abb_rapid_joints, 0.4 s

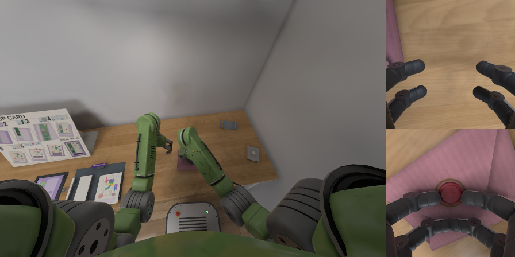R joints -34 -23 60 69 130 134 -75, 389 6 24, 0 0 -100, -53 -85 0, 22, tips 19 -18 131, 18 20 131, -18 6 130, -18 -6 130. L joints -5 -17 48 87 105 165 18, 434 166 69, 0 0 -100, 4 100 0, 60, tips 19 38 138, 18 -38 138, -18 -39 138, -18 38 139. Torso joints 759. Base. Head -2 55. Camera 105 -3 745, 57 -3 -82, -4 -100 0
T_ROB_R: MoveAbsJ [-33.5,-22.6,59.7,68.8,130.1,134.3,-74.6], vmax, fine, tool0;
T_ROB_R: g_MoveTo 21.8;
T_ROB_R: Set_thumb [18.8,-18.3,131.2];
T_ROB_R: Set_index [18.4,19.5,131.3];
T_ROB_R: Set_middle [-18.4,5.9,129.8];
T_ROB_R: Set_ring [-18.4,-5.8,129.8];
T_ROB_L: MoveAbsJ [-5.1,-16.7,47.6,87.4,104.9,165.0,17.6], vmax, fine, tool0;
T_ROB_L: g_MoveTo 60.1;
T_ROB_L: Set_thumb [18.5,37.8,138.4];
T_ROB_L: Set_index [18.4,-38.4,138.5];
T_ROB_L: Set_middle [-18.4,-38.5,138.2];
T_ROB_L: Set_ring [-18.4,37.9,138.8];
Set_torso [758.9];
Set_base [0.0,0.0,0.0];
Set_head [-2.5,55.0];

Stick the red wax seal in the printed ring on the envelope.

T_ROB_R: g_MoveTo 30.1;
T_ROB_R: Set_thumb [18.8,-23.5,131.2];
T_ROB_R: Set_index [18.4,25.2,131.4];
T_ROB_R: Set_middle [-18.4,15.5,130.3];
T_ROB_R: Set_ring [-18.4,-15.5,130.2];
T_ROB_L: Set_thumb [18.5,37.9,138.5];
T_ROB_L: Set_index [18.4,-38.6,138.5];
T_ROB_L: Set_middle [-18.4,-38.6,138.1];
T_ROB_L: Set_ring [-18.4,37.8,138.8];
Set_base [-0.1,0.0,0.0];
Set_head [-2.5,54.8];
